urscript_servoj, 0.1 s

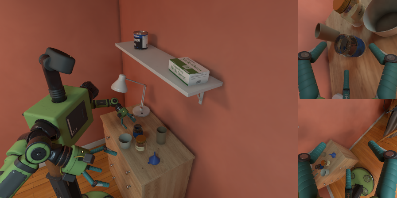R joints 29 81 14 138 -87 77 29, 416 -255 518, 73 34 -60, 42 -91 -1, 102. L joints -46 17 48 106 -83 60 -105, 258 435 113, 77 -29 -57, -56 -74 -38, 102. Torso joints 932. Camera 637 -607 1071, -20 81 -55, 97 25 2
servoj([0.5118, 1.4224, 0.2377, 2.4158, -1.5186, 1.3397, 0.5113]) # right
rq_move(0) # right
servoj([-0.8096, 0.2891, 0.8443, 1.8586, -1.4512, 1.0482, -1.8337]) # left
rq_move(0) # left
set_torso([0.932])

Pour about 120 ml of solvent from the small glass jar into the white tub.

servoj([0.5103, 1.4201, 0.2409, 2.4163, -1.5193, 1.3429, 0.5113]) # right
servoj([-0.8015, 0.3212, 0.8504, 1.8257, -1.4365, 1.0748, -1.8816]) # left
